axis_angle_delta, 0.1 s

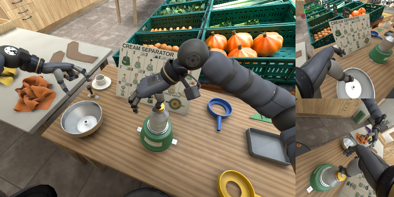R 397 53 1021, 0 1 -100, -19 98 1, 46, tips 19 28 123, 23 89 125, 6 89 126, -10 40 66, -22 39 59. L 489 364 991, -25 -53 -81, -90 44 -1, 84, tips 15 3 124, 24 -97 125, 6 -96 125, -10 -40 66, -21 -40 59. Base. Head 9 50. Camera 123 16 1406, 63 9 -77, 15 -99 0

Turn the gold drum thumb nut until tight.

right position: -0.4 -0.4 -0.3; rotation: -0.69 -0.29 0.66 0.4; gripper: 8.2; thumb: -2.2 -3.7 -0.4; index: 0.0 0.0 0.0; ring: 0.0 0.0 0.0; little: 0.0 0.0 0.0
left position: 0.2 -0.3 0.0; rotation: 0.82 0.57 -0.02 0.2; thumb: 0.0 0.0 0.0; index: 0.0 0.0 0.0; middle: 0.0 0.0 0.0; ring: 0.0 0.0 0.0; little: 0.0 0.0 0.0
base: 0.0 0.0 0.0
head: 0.1 0.0
